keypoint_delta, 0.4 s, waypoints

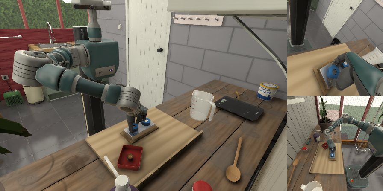R -31 444 566, -2 100 1, 26 0 96, 37, tips 15 20 124, 25 72 125, 5 73 125, -10 43 56, -22 42 51. Base. Camera 507, 2 45 89, 100 -3 0

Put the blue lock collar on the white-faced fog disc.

R498501499464500526541501477t500499500i500501500m500501500r500500500l500500500 B500500500
